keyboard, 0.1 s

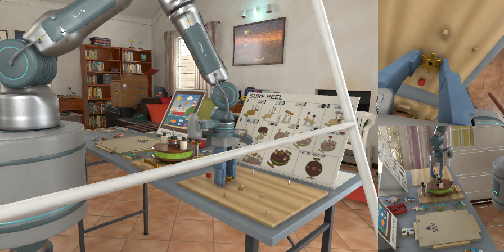R 95 286 767, -1 100 0, -63 -1 -78, 45. Base. Camera 1111, 0 16 99, 100 -1 0

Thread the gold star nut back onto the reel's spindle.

> r7 x10
